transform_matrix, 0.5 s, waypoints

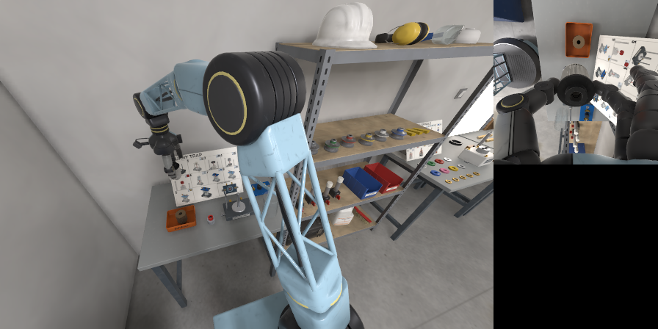R 673 317 1185, 3 1 -100, 100 0 3, 47, tips 0 -37 175, 30 94 176, 0 34 178, -30 95 176. Camera 23 179 1657, 76 -22 -61, -28 -96 0
matrix: -0.004 0.999 0.034 0.673 1.000 0.004 0.009 0.317 0.008 0.034 -0.999 1.185; gripper: 0.047; thumb: 0.000 -0.037 0.175; index: 0.030 0.094 0.176; middle: 0.000 0.034 0.178; ring: -0.030 0.095 0.176

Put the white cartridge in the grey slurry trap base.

matrix: -0.003 1.000 0.025 0.644 1.000 0.003 0.004 0.186 0.004 0.025 -1.000 1.195; gripper: 0.032; thumb: 0.000 -0.024 0.173; middle: 0.000 0.015 0.173; ring: -0.030 0.095 0.177
